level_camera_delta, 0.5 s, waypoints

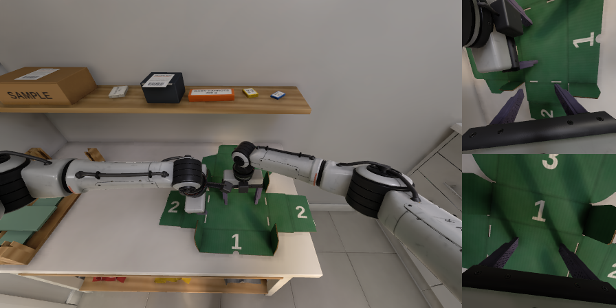R 40 601 358, 0 100 1, 100 0 2, 108. L -95 526 321, 0 94 34, 2 34 -94, 82. Base. Head 0 44. Camera 1375, 0 69 72, 100 0 0

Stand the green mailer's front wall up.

R502521497499500498501 L494477444480503500516 B500500500
